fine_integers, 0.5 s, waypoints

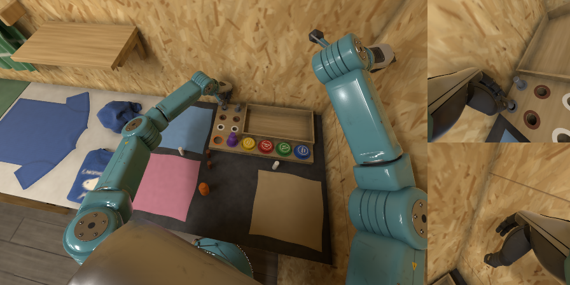R 715 -92 403, 49 -1 -87, 59 -73 34, 58, tips 15 10 124, 21 83 126, 4 83 126. L 709 300 79, 3 -1 -100, -99 16 -3, 10, tips 15 -34 125, 21 -59 125, 4 -59 125. Base. Camera 189 11 781, 38 28 -88, 50 -86 -6
71478,-9155,40260,26660,10467,6858,5755,1498,1035,12441,2099,8276,12555,446,8304,12559,70918,30025,7904,-20267,23832,-387,1029,1537,-3359,12452,2131,-5878,12548,430,-5900,12470,0,0,0

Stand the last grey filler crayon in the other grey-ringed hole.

71473,-9161,40263,26660,10466,6858,5802,1506,1044,12443,2095,8295,12556,354,8326,12562,70904,30210,7498,-20203,23842,-310,0,1706,-4463,12146,2097,-5185,12297,447,-5620,12347,-51,38,2
